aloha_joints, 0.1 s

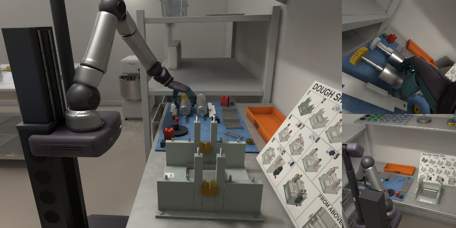R joints -61 31 0 107 -73 42 118, 408 377 45, 17 -1 -99, 99 0 17, 62, tips 15 8 124, 21 85 125, 4 85 125, -12 86 122, -28 88 109. Torso joints 574. Base. Camera 450 -843 439, -9 94 -34, 100 8 -2
[-1.062, 0.536, 0.004, 1.870, -1.270, 0.737, 2.067, 0.64, 0.015, 0.008, 0.124, 0.021, 0.085, 0.125, 0.004, 0.085, 0.125, -0.012, 0.086, 0.122, -0.028, 0.088, 0.109, 0.574, 0.000, 0.000, 0.000]

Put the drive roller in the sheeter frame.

[-1.067, 0.551, -0.002, 1.873, -1.288, 0.729, 2.095, 0.64, 0.015, 0.008, 0.124, 0.021, 0.086, 0.125, 0.004, 0.085, 0.125, -0.012, 0.086, 0.122, -0.028, 0.088, 0.109, 0.574, 0.000, 0.000, 0.000]
